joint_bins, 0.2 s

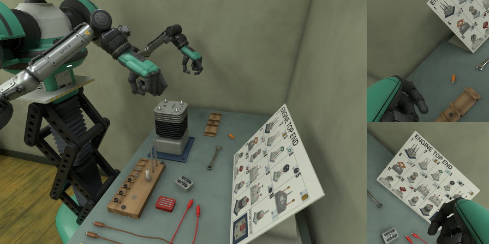R joints 52 44 -41 118 45 -93 43, 485 -153 341, -1 -1 -100, 99 11 -1, 10, tips 18 29 106, 18 65 108, 7 43 74, -10 40 66, -21 39 60. L joints 22 41 -5 109 44 -84 7, 503 305 273, 0 0 -100, -98 18 0, 10, tips 18 -29 106, 17 -64 108, 6 -43 74, -10 -40 66, -22 -39 59. Torso joints 388. Base. Camera 747 -676 582, -25 83 -49, 96 28 -1

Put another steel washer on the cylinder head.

102 143 126 142 112 144 142 24 128 128 128 128 128 128 128 128 128 128 128 128 128 128 128 128 128 128 128 128 128 128 27 128 128 128 128 128 128 128 128 128 128 128 128 128 128 128 128 128 128 128
